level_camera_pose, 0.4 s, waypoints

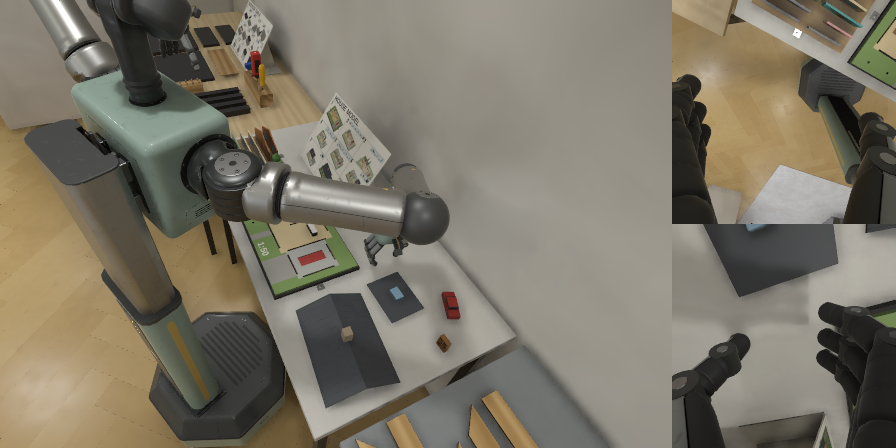R 214 930 739, 0 100 0, -97 0 -23, 57, tips 0 -39 145, 23 36 147, 0 37 146, -23 36 147. L -447 569 1204, 0 100 0, 74 0 -67, 126, tips 0 76 145, 23 -74 147, 0 -74 147, -23 -74 147. Base. Camera 995, 5 73 68, 100 -7 0
R554733435500600500403500477057t500500500i500500500m500500500r500500500 L388642551500600500574500433126t500500500i500500500m500500500r500500500 B500500500

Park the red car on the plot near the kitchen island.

R588735413500600499400500491057
